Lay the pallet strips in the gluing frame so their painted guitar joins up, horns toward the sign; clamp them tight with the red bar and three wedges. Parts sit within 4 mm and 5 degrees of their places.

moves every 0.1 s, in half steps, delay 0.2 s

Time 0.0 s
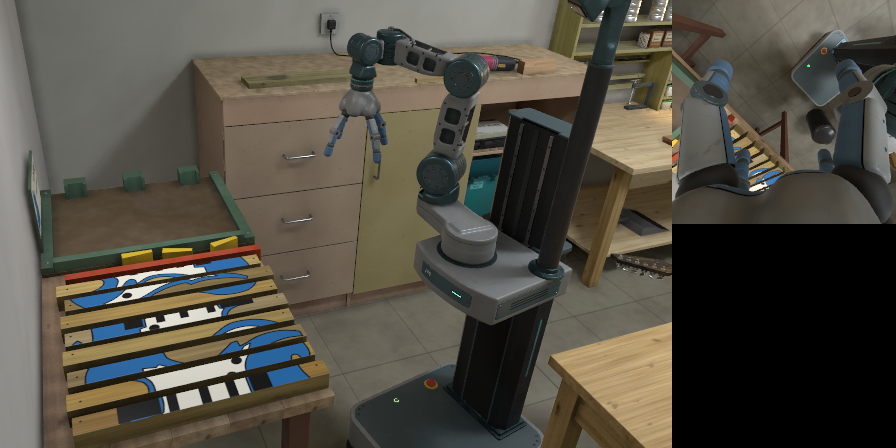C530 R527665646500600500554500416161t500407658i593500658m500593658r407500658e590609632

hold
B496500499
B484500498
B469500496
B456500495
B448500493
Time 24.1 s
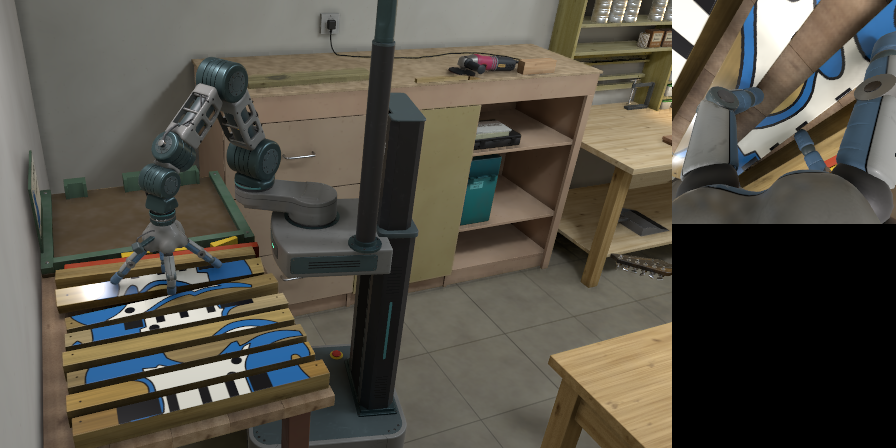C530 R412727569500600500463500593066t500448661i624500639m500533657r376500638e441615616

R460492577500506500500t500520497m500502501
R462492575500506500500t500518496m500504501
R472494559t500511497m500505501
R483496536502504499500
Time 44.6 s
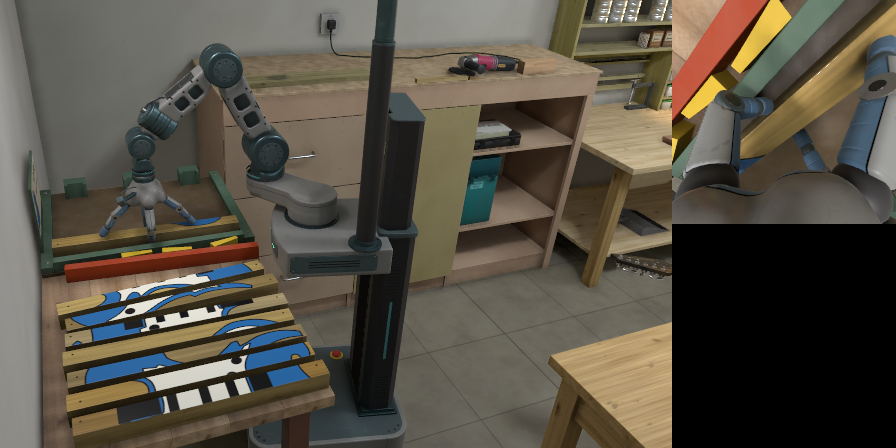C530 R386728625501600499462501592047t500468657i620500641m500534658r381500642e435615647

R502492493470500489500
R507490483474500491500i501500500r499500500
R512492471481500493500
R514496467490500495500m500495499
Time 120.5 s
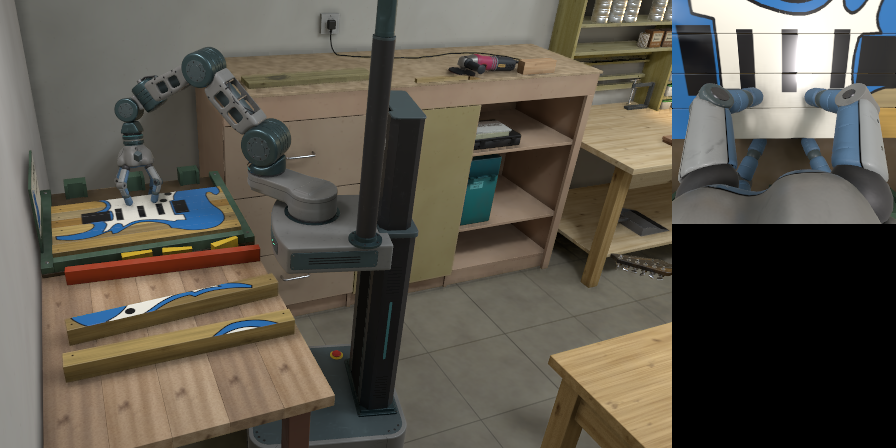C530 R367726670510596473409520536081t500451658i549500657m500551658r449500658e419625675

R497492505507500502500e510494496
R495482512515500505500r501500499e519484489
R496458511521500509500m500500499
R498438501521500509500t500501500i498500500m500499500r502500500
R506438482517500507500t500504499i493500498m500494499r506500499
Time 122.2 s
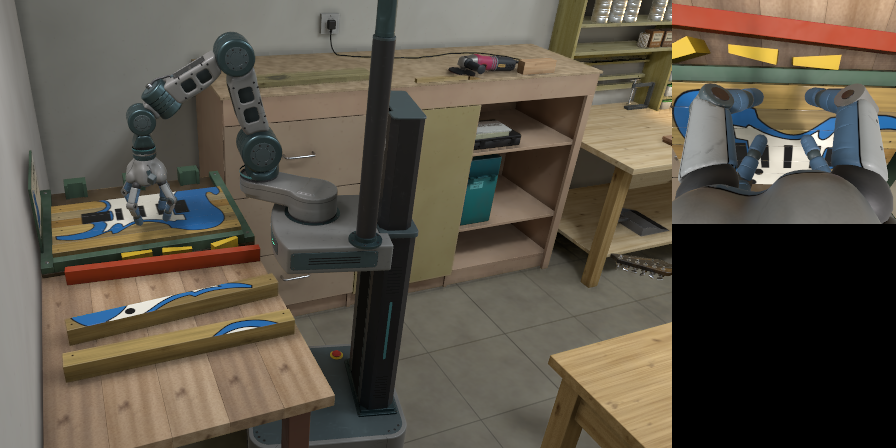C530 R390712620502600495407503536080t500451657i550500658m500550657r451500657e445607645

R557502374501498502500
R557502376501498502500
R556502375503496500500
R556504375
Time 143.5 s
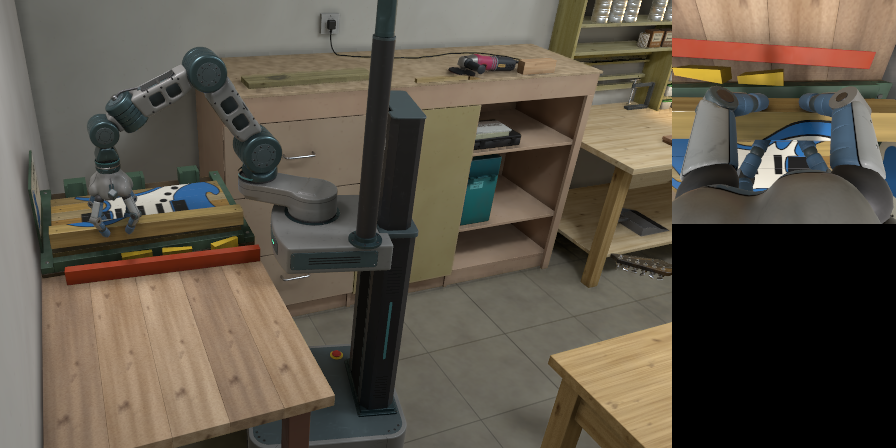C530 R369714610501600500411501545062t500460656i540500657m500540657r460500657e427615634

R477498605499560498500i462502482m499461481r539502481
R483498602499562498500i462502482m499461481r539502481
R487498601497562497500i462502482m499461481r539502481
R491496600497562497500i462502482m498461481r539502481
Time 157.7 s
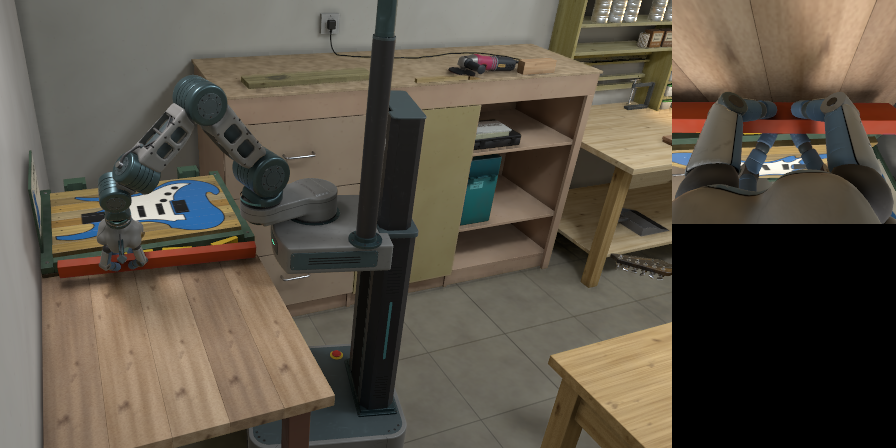C530 R379727587488592537413472540034t500474655i526500656m500526656r473500656e433619587

R484438503502506496500
R479458534499520496500
R471480567495534497500
R464494602490546498500
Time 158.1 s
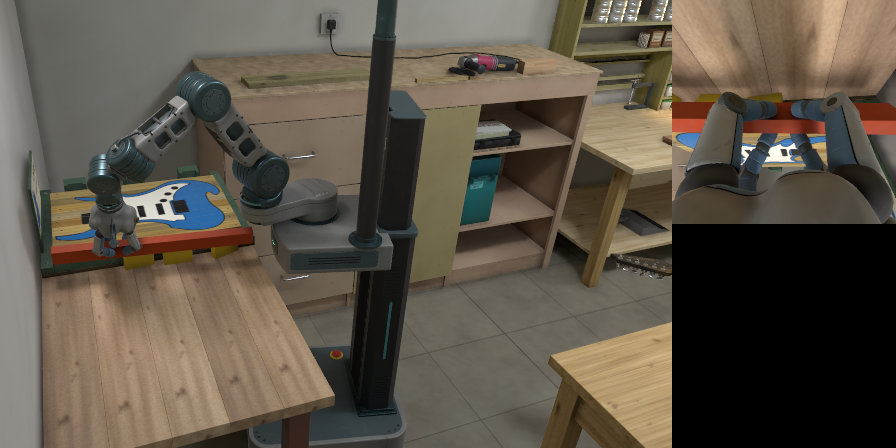C530 R377715586491592537413474543034t500474655i526500656m500526656r473500656e435617589

R463498616487554498500
R469498623484558500500
R474498623484558500500
R481496622484558503500
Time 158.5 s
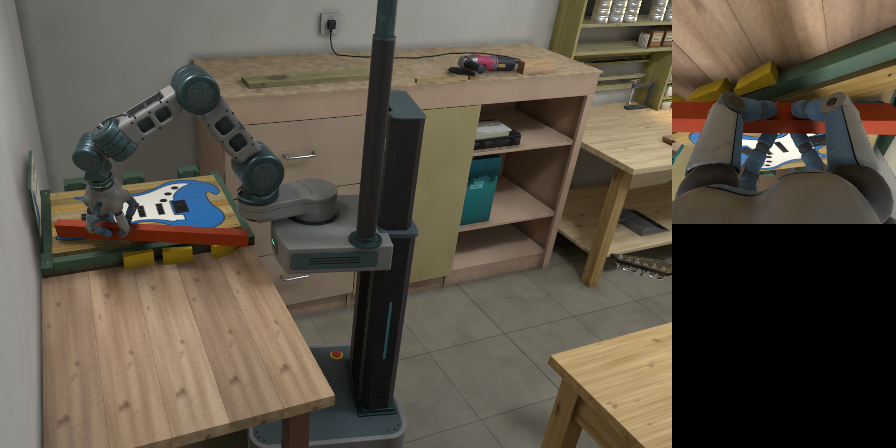C530 R370714607503595531433479572034t500474655i526500656m500526656r473500656e428617600

R486496621483558504500
R493498617484558506500
R498498613485558507500
R502498609487558509500
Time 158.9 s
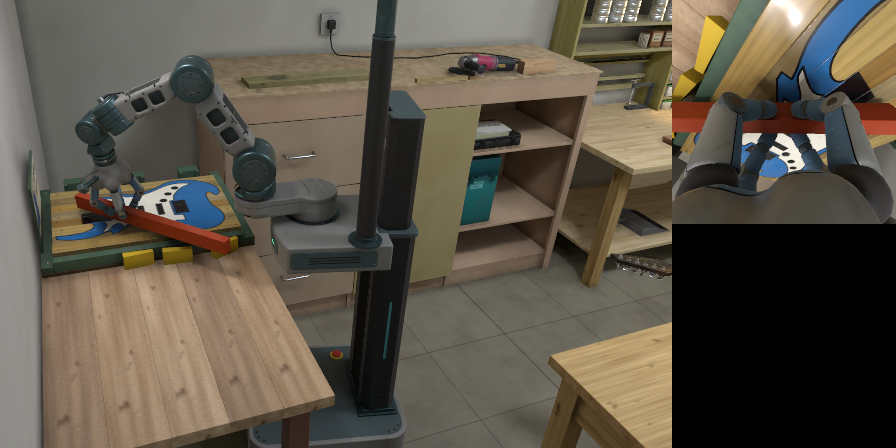C530 R367714632510598516470487595034t500474655i526500656m500526656r473500656e423616618

R506496608488558510500
R511498604491558511500
R514498599492558509500
R516498592494558508500
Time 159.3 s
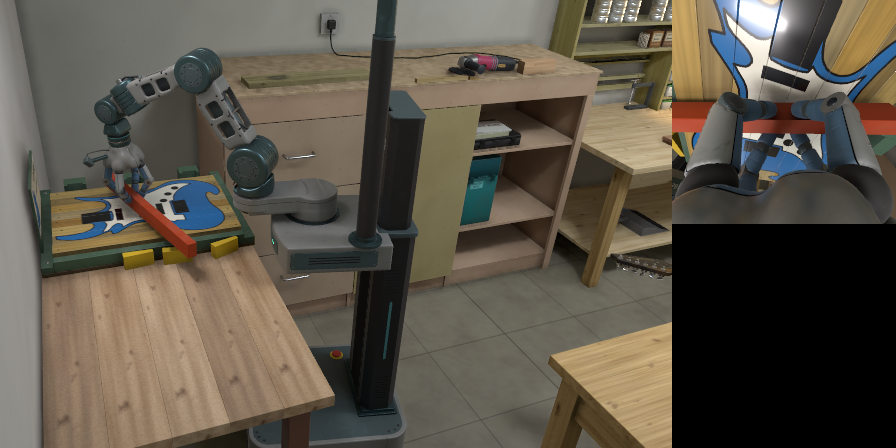C530 R367714655507600504513495599034t500474655i526500656m500526656r473500656e424615633

R518498591495560507500
R519498586497560505500
R520498581498560504500
R519498574500560503500
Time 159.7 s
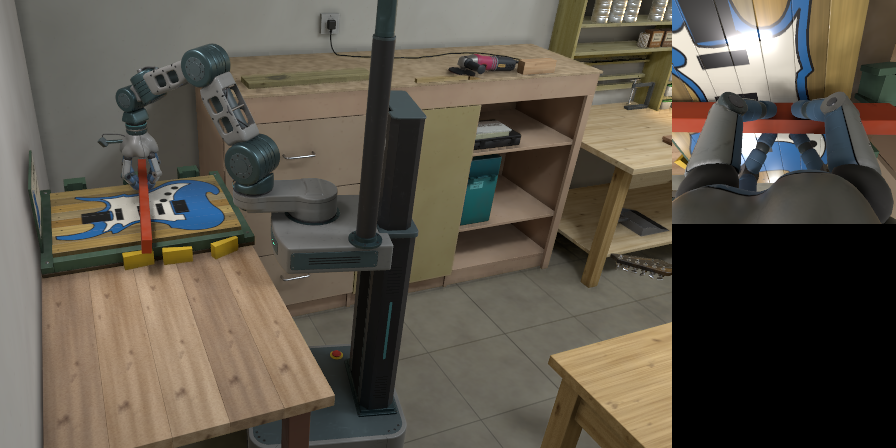C530 R370714674501600499553500585033t500474655i526500656m500526656r473500656e426615644

R519498568498560501500
R518498564499560498500
R515498561496560495500
R513498555495560494500
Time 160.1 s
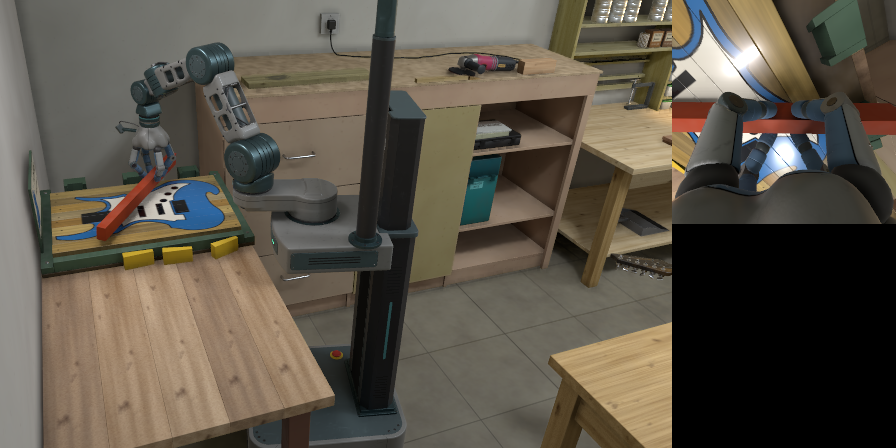C530 R374714689499600499584502554033t500474655i526500656m500526656r473500656e428616652

R511498549495560494500
R508498546495558494500
R504498541492558494500
R501500538490558495500
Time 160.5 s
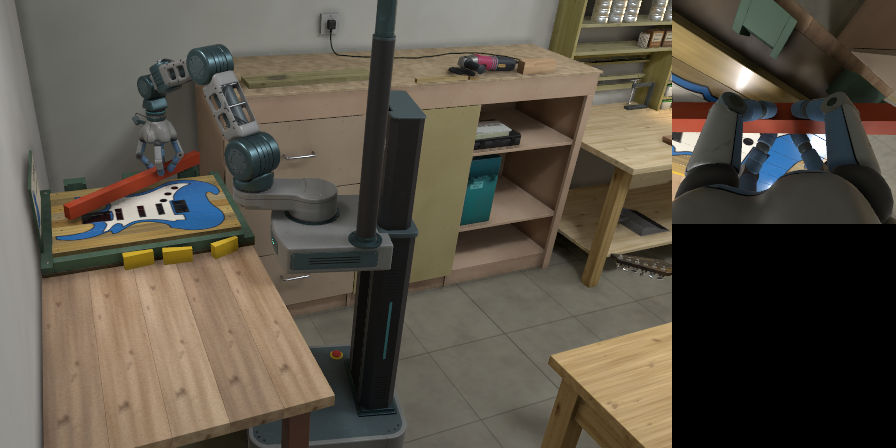C530 R377714700502600496599498513033t500474655i526500656m500526656r473500656e426619659

R499500535490556495500
R498500528492546497500
R497500518493534498500
R499498508
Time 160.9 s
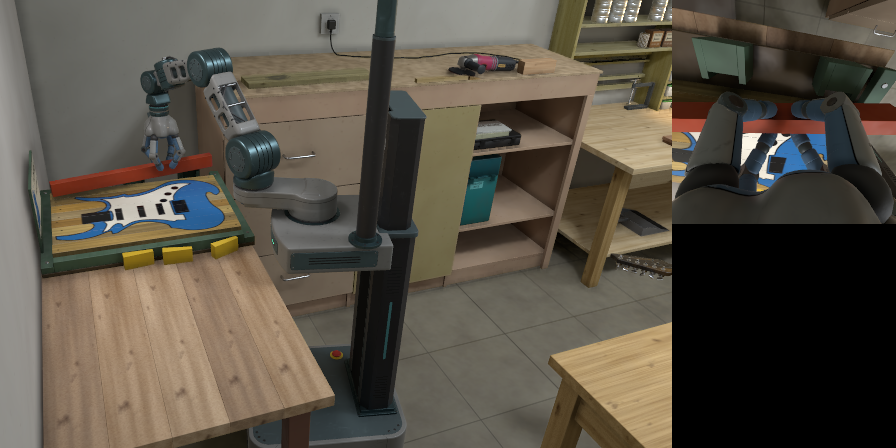C530 R378714708504599489596493472033t500474655i526500656m500526656r473500656e424623668

R500498503498506501500t500520490m501467480r534500479
hold
R500498500
hold
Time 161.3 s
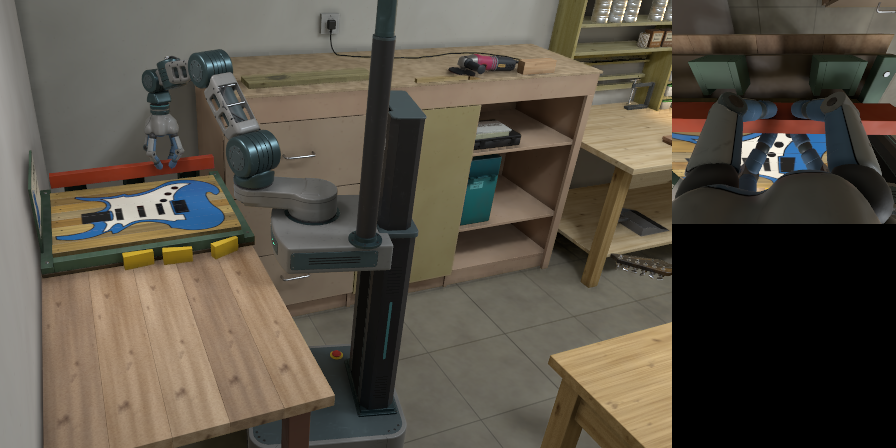C530 R377714710504599487592491462033t500474655i526500656m500526655r473500656e424625672

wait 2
R500498500503500500500
R500500500506500498500
R499510498
R499522498502500499500
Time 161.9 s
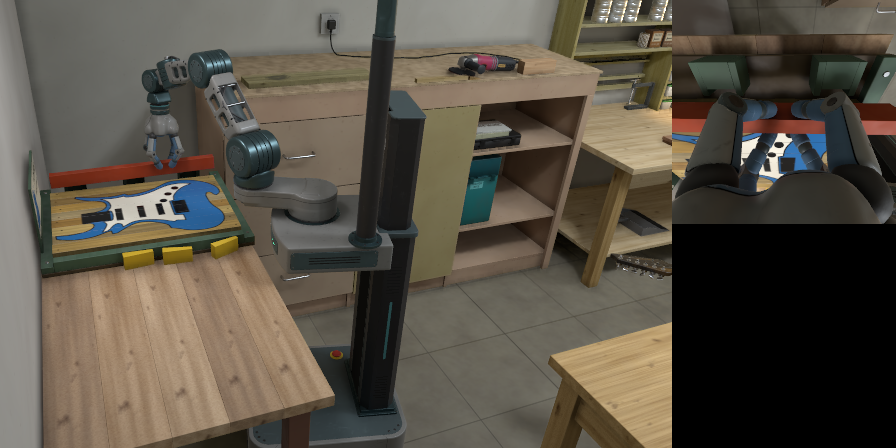C530 R377714710505599487592491461033t500474655i526500656m500526655r473500656e424625672

R500528500
R500530500
R499524498
R497516500
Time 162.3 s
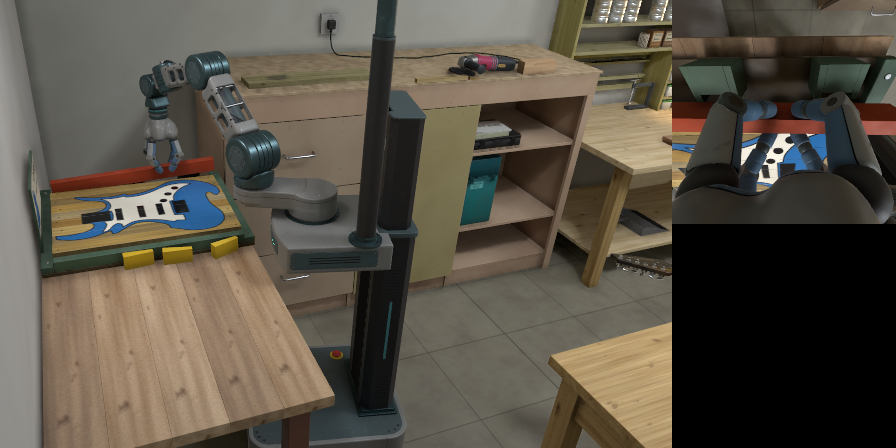C530 R377718710507599489592490461033t500474655i526500656m500526655r473500656e422626671

R493512495
R489510494498500501500
R491508492493500501500
R496506493489500499500
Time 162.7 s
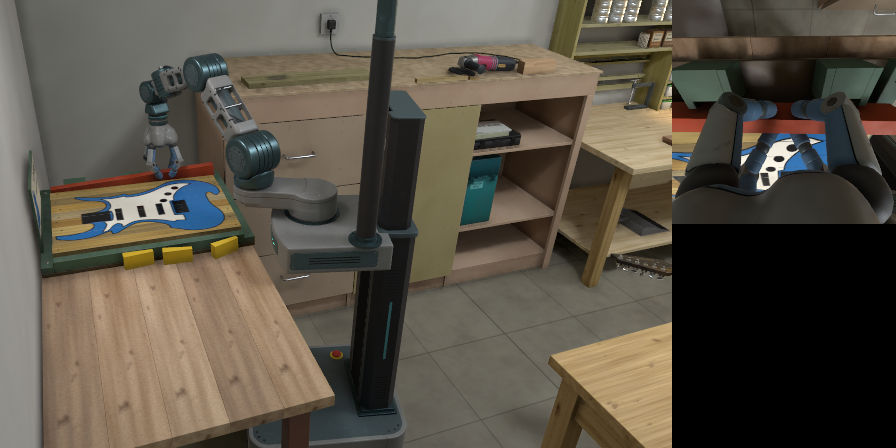C530 R376723709507599490592490461033t500474655i526500656m500526655r473500656e421628672

R499504493490498498500
hold
hold
hold
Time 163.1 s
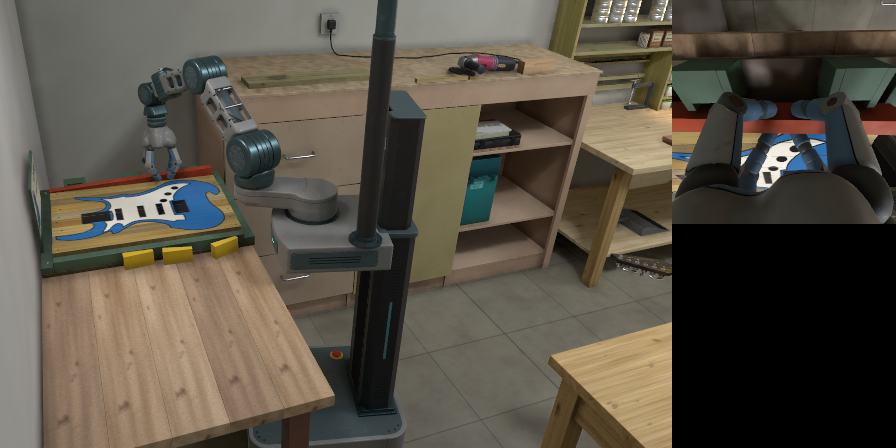C530 R376724709508598485591486462033t500474655i527500656m500526655r473500656e419630675

R500498500498500501500
hold
hold
R500498497
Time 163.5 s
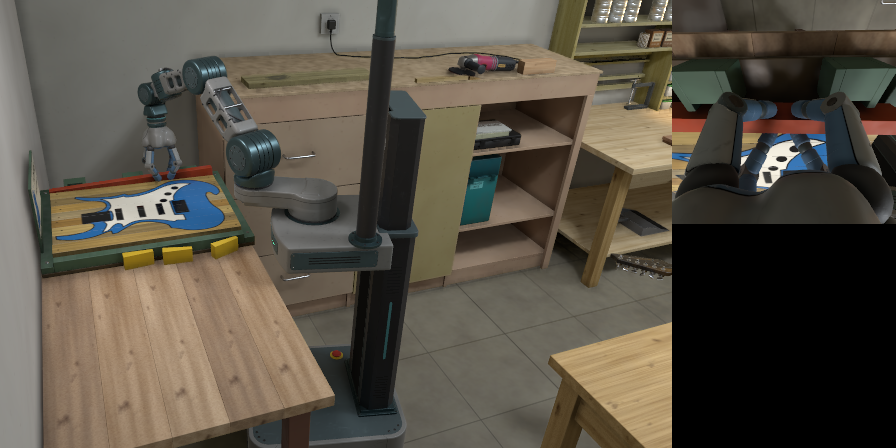C530 R376724709508598484591486462033t500474655i527500656m500526655r473500656e419631675

R500498500
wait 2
R500498500500500503500
R499500498500500500500t500514494i475499488m501476488r525499487
Rt500504498i493500497m500493497r508500497
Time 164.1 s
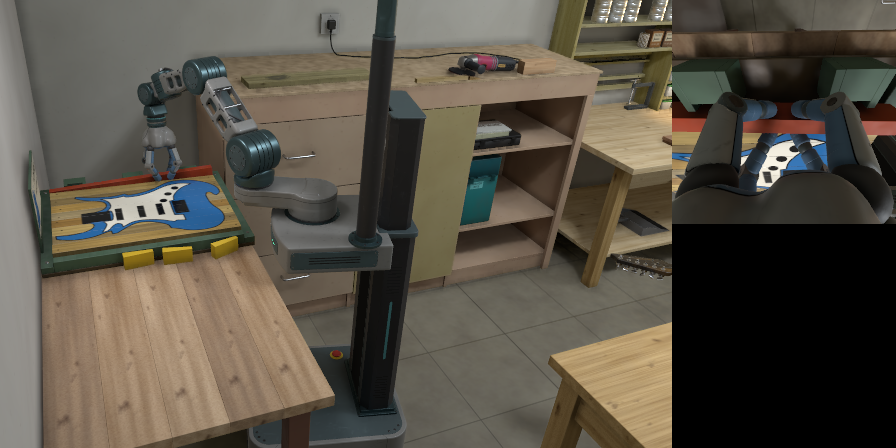C530 R376724709509598484591486462033t500474655i526500656m500526655r473500656e419631675

Rt500499500i501500500m500501500r499500500
R499502496492500499500t500499500i501500500m500501500r499500500
R499502493486498496500
R499502496489498496500
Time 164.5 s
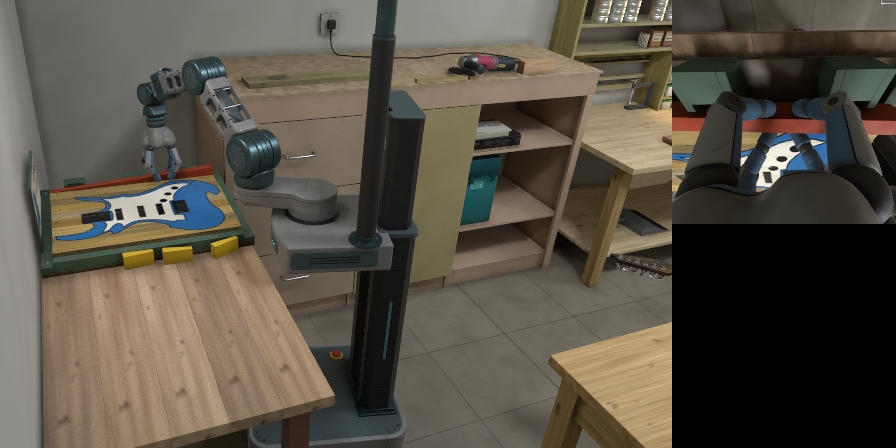C530 R375724708509598484591485462038t500472656i529500656m500528656r472500656e419631675

R500502497495500497500i498500499e497514508
R502502496e497510500
R505502496497500500500t500499499i500500499m500501499r499500499e500510497
Rt500499499r498500499
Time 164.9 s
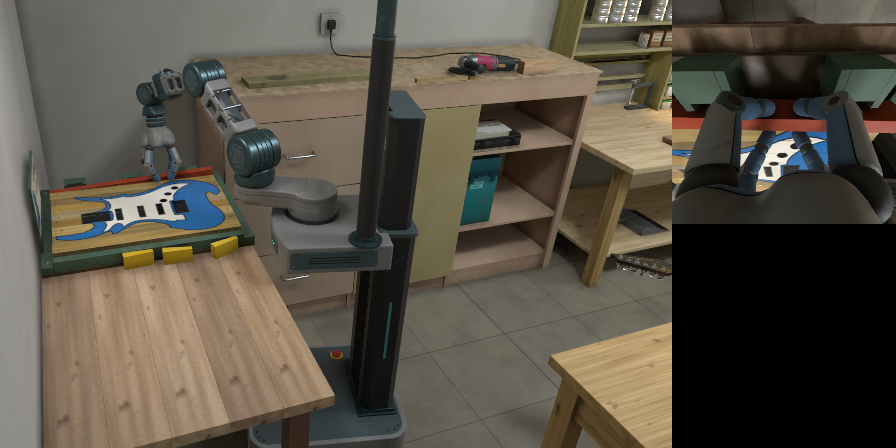C530 R375725708511597478591481463040t500471656i530500656m500530656r470500656e418634679

Rt500495499i504500499m500506499r493500499
R503500495499498498500t500492501i506500500m500507501r492500501
R505502496t500488501i510500500m500510501r490500501
R503502497t500490502i510500501m500508502r493500502
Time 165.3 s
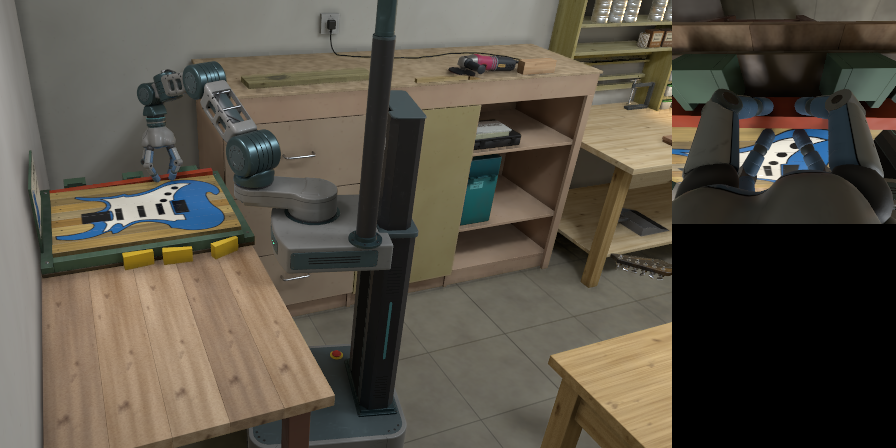C530 R376725708511597477591481463048t500466655i534500656m500533655r466500656e418635679

R503504497t500492501i511500501m500508501r492500501
R502502496t500497501i505500501m500506501
R502502496t500497500i504500500m500507500r493500500
R502504496500500503500i502500500r494500500
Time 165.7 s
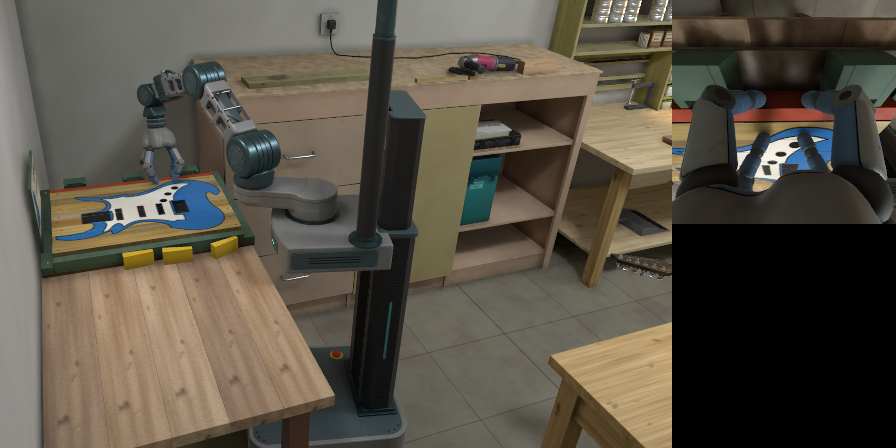C530 R376725707512596476591480464070t500454657i545500657m500543657r457500657e418635678

Rm500503500r494500500
hold
hold
Rt500498500i502500500m500502500r497500500
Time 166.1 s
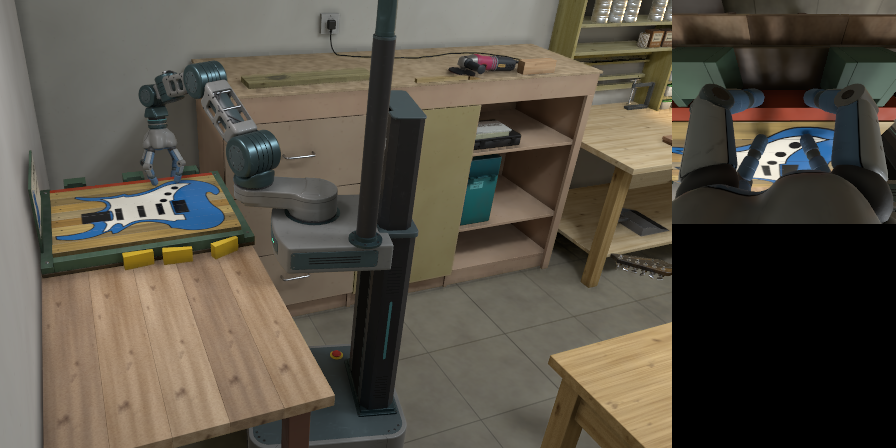C530 R377726706511597476591481464077t500452657i548500657m500548657r451500657e419635678

R497492505508500503500r499500500
R495480512517500507500m500503500r501500500
R497456505525500510500m500502500
R502436496529498512500t500506500i495500500m500494500r505500500
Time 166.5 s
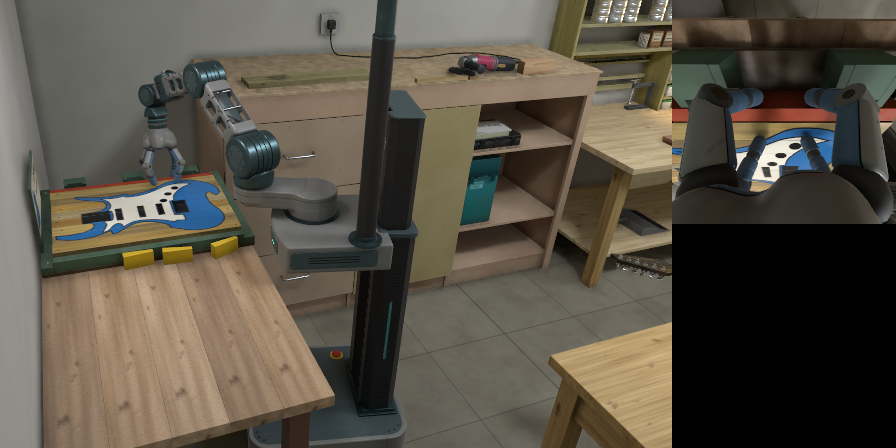C530 R376725707509597480592484464080t500450657i549500657m500549657r449500657e419634677

R508438485528488510500t500512500i489500500m500488500r511500500
R513454478522474504500t500512500i489500500m500488500r512500500
R518478471514456498500t500505500i490500500m500490500r511500500
R521494466510442494500t500504500i496500500m500495500r504500500
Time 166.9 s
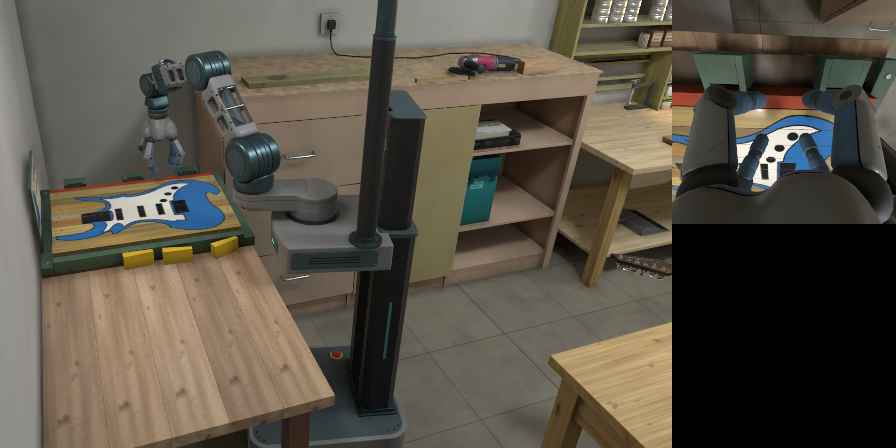C530 R377714706502600498594498467065t500459657i543500657m500543657r456500657e424624663

R525502462509434492500t500501500i500500501m500499500
R525504462506432492500t500507498i491500497m500491497r509500497
R525506462505434490500t500502500i498500500m500499500r502500500
R525506462506434489500t500507498i489500497m500489497r510500497
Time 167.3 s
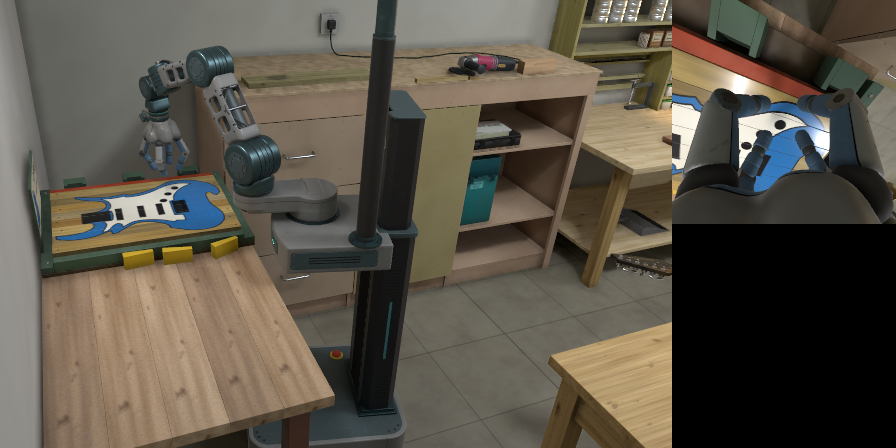C530 R382712699504600507600495508054t500464657i537500657m500536657r463500657e427618653

R526506459505434488500t500498501i502500501m500502501r497500501
R524504461504434486500m500503501r497500501
R525506462504434486500i505500502r496500502
R525506462503434485500m500503501
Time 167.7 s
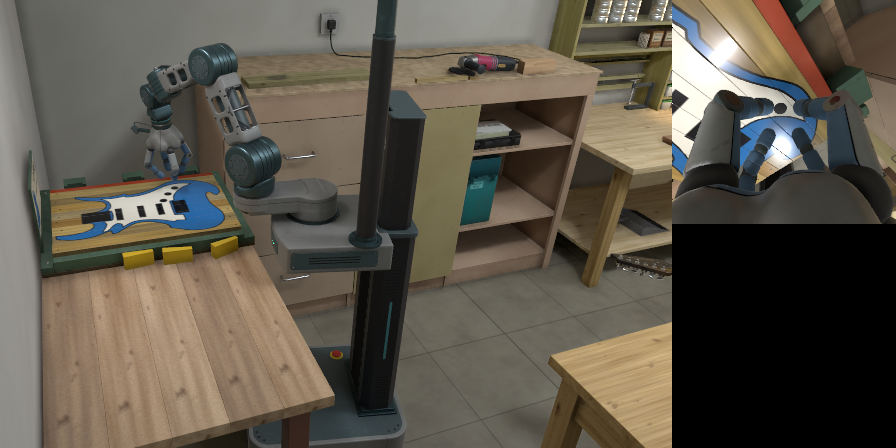C530 R387714691507599513584487553044t500467657i531500656m500531656r468500656e431614645

R525506462503436485500
R525506462503436482500
R525506462503436482500
R525506462501436480500
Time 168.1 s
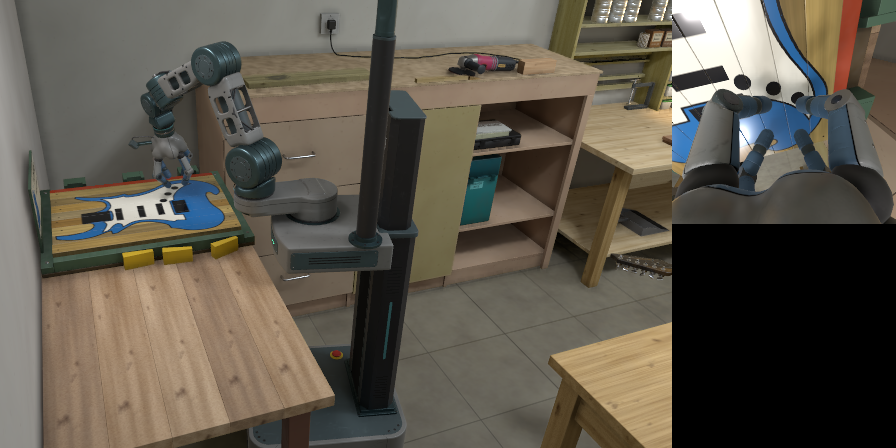C530 R392715684509598519549478585050t500465657i535500657m500534657r465500657e434612638

R525506462500436479500
R525506462500436479500
R525506462500436479500
R525506462500438476500
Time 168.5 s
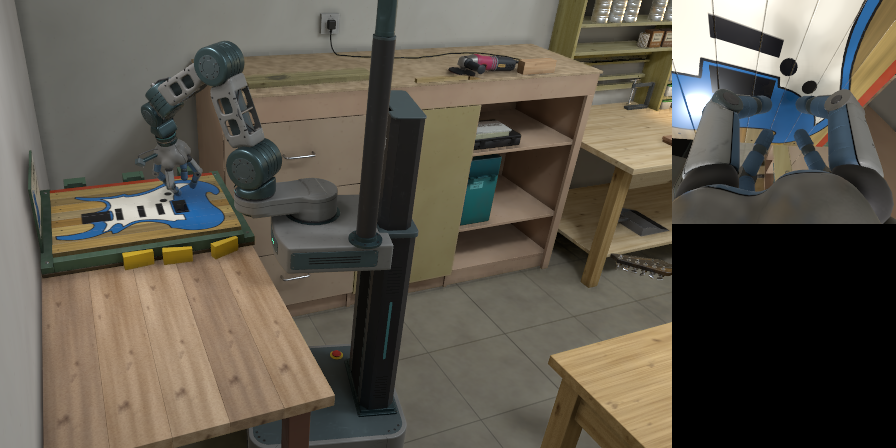C530 R398716676513596526502474597051t500465657i535500657m500535657r465500657e437610632

R525506462499438474500
R525506462499438474500
R525506462499438474500
R525506462498440473500
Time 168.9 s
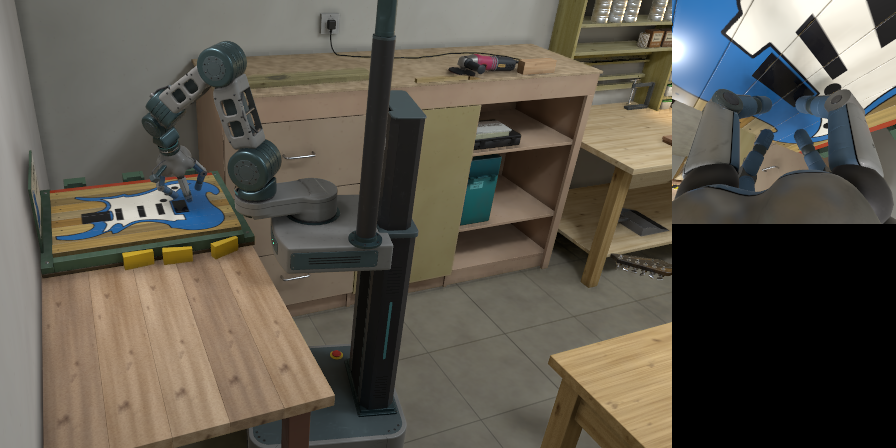C530 R403717668516594532455478586051t500465657i535500658m500535657r465500657e440609626

R525506462496440471500
R525506462496440471500
R525506462497440469500
R525506462497442469500
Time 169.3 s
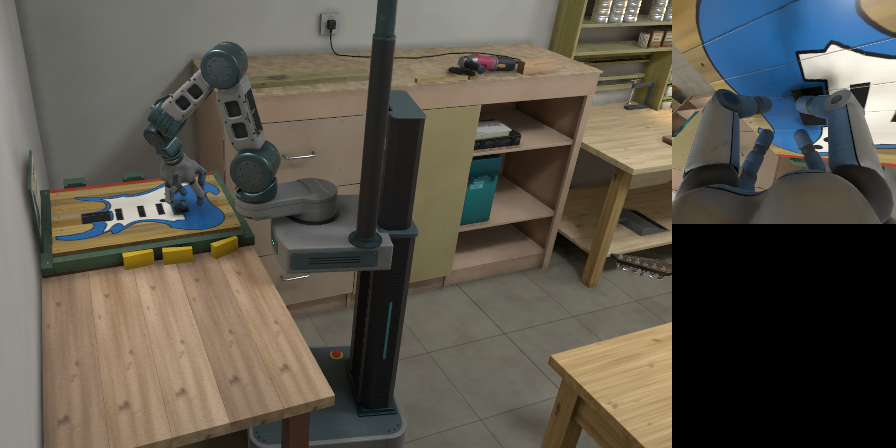C530 R408719661518591538419492558051t500465657i535500658m500535657r465500657e442608621

R524508463495442467500
R525506462495442467500e502504469
R525506462494444466500e502506459
R527506461494444466500e503508455
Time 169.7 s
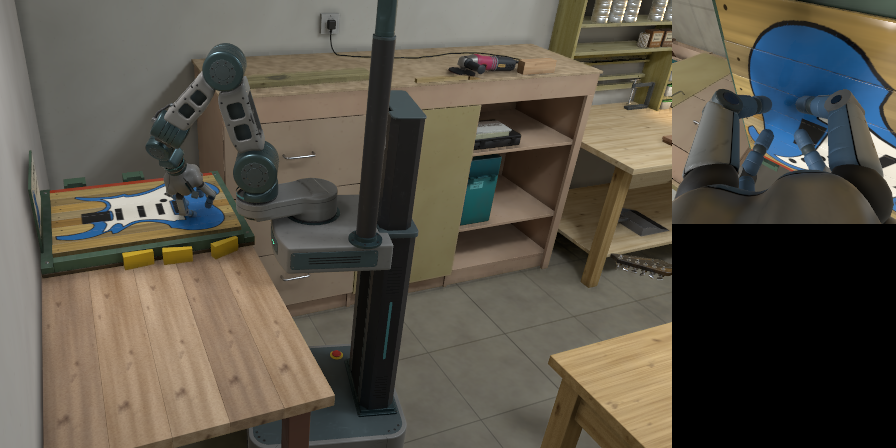C530 R414720653521588544403514518051t500465657i534500657m500535657r465500657e443608617

R525508462494444466500i503500501e502510453
R525508462494444463500i505500501e502512453
R527508461493444461500e502512453
R527510461493446461500i505500501e502512456
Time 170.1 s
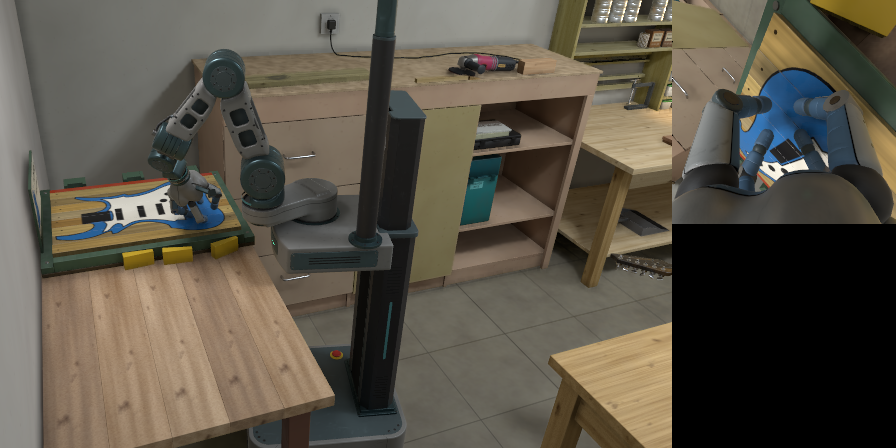C530 R419721645523584549410537478049t500465657i531500656m500533657r465500657e444609608

R527512461492446460500i504500501m500507503e500514457
R527512461493446458500i503500501m500511504
R528514460492446457500i500500501m500515505
R531518457492448457500i498500500m500519506e497514460
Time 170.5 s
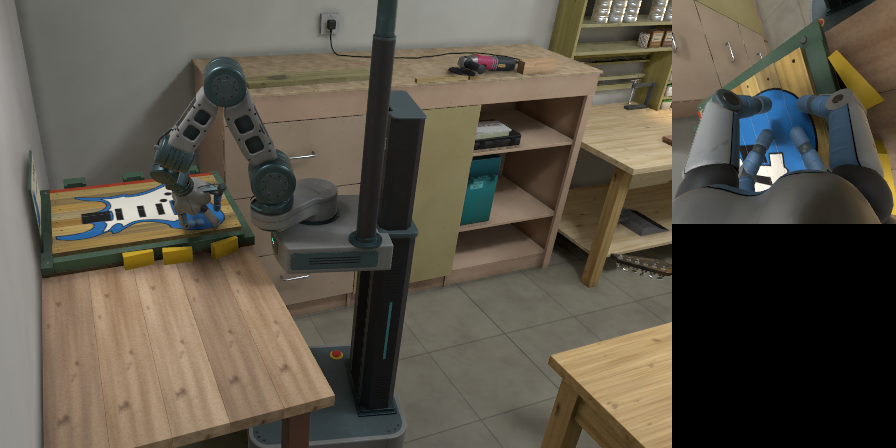C530 R424721637525580554439556445040t500465657i537500658m500524653r465500657e445611599

R539530448492454460500m500523507e496520450
R545542439492462467500m500528509
R539548445494476478500m500521506
R532558448490486482500m500517505
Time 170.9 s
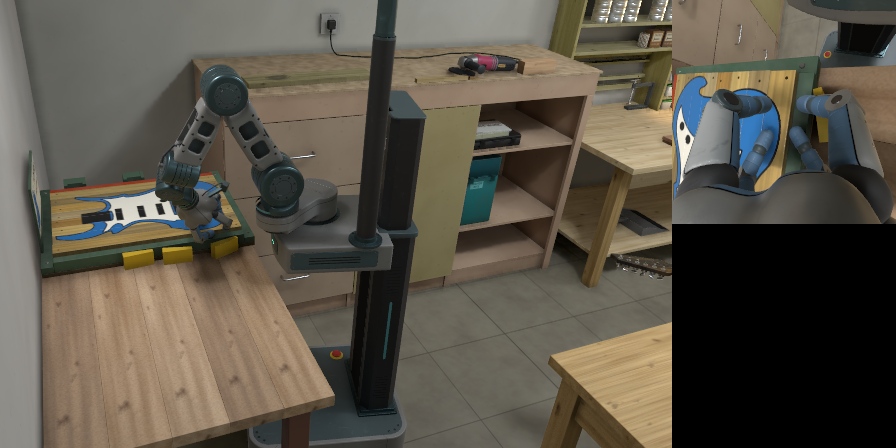C530 R431723629527575560477566428044t500465657i536500658m500528655r462500657e446614591

R491500502499500498500t500499500i501500500m500520505r508500501 B500500500
Rr512500501
Rm500518504
Rr501500500
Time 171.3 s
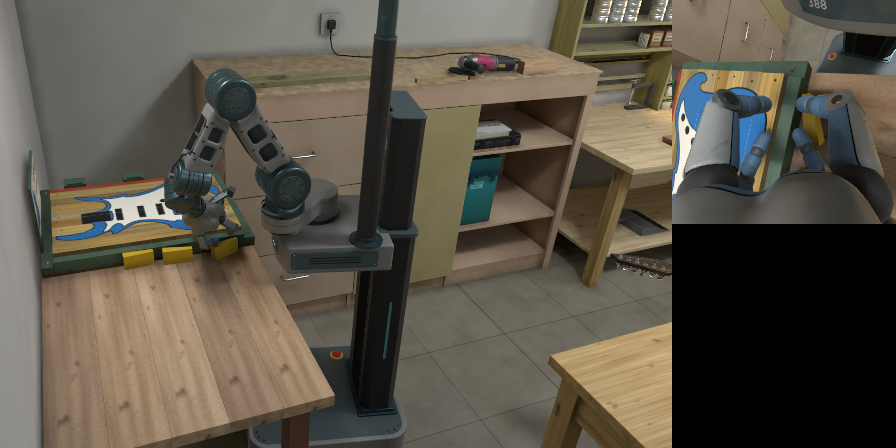C530 R432722625522573564478568430051t500465657i536500658m500535658r462500657e450614585

Rm500515503
R498504501r498500500
R498502501
R498500501
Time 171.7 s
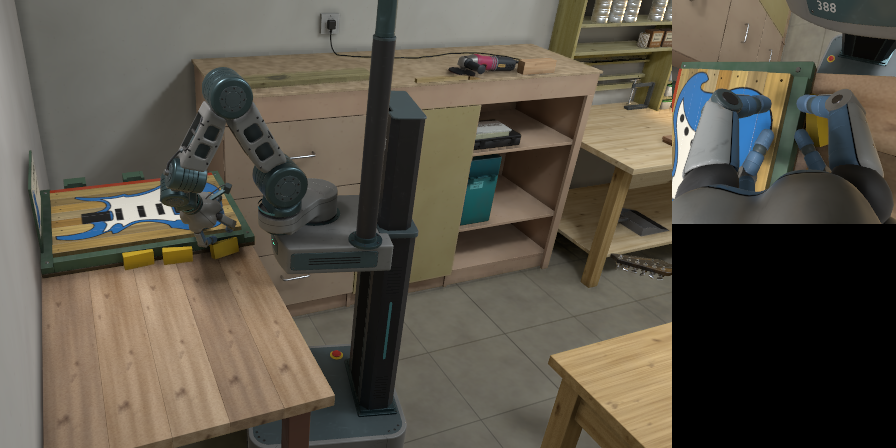C530 R432723626525574562481567428052t500464657i536500658m500535658r465500657e448614587

R498500501
R498500501500502500500
R498500501m500511501
R497494500t500501500i499500499m500502500r501500500
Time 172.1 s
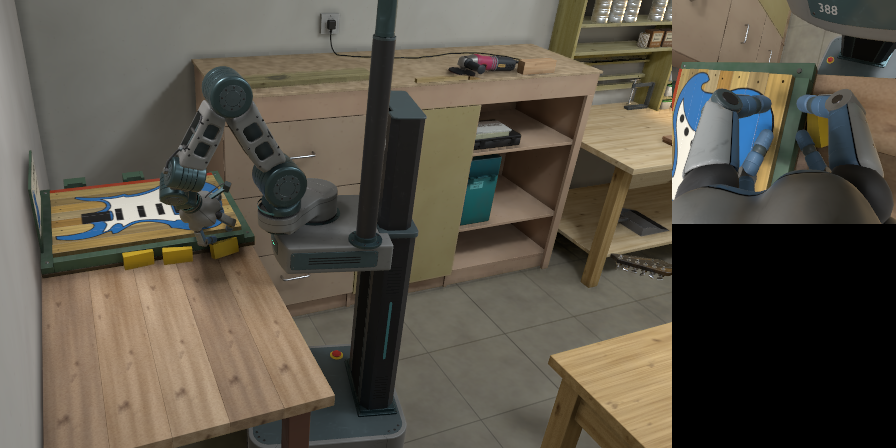C530 R432722627526574562482567428055t500464657i536500658m500538658r465500657e448613588

R497486500m500501500
R500482497498500501500t500502500i495500499m500493498r504500499
R503484495493500501500t500507498i488500496m500484495r511500496e528490505
R506494489484498500500t500501500i500500501m500494499r500500501e533488508
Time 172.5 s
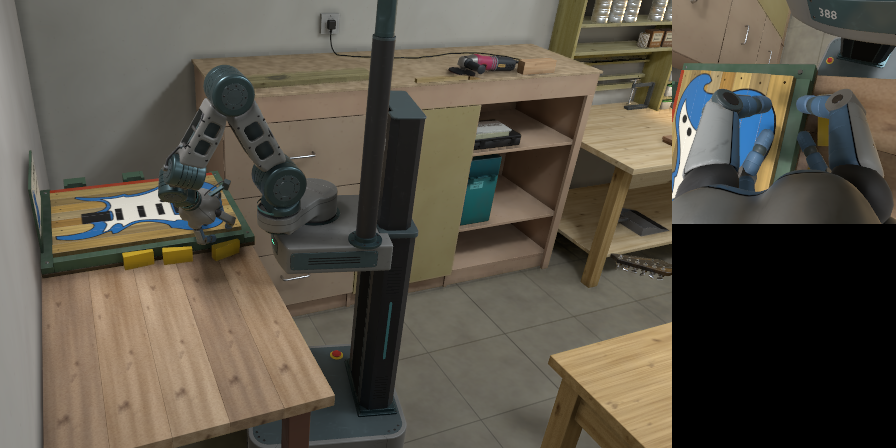C530 R432720627526574562481567428057t500465657i535500657m500541659r465500657e449613588

R510502481476494500500i503500501r497500501e540486516
R512508477470494499500t500497501e544486520
R515510474469494498500e545488522
R513510475469494498500e540490518
